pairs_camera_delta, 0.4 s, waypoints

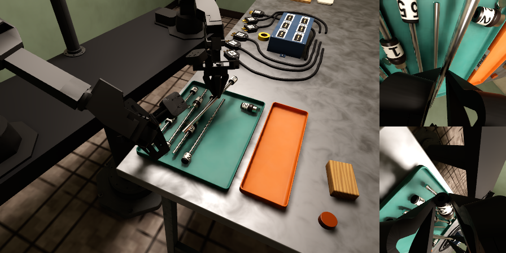R -115 13 676, -8 5 100, -61 -80 -1, 22. L 85 -100 807, 8 96 26, 76 11 -64, 9. Camera 587, 2 -70 -72

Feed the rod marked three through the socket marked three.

R: rotation rx=+0.0 ry=-0.1 rz=+0.1 grip=-10 | L: position x=-10 y=-34 z=+18 rotation rx=-4.7 ry=+7.1 rz=-0.3 grip=-9
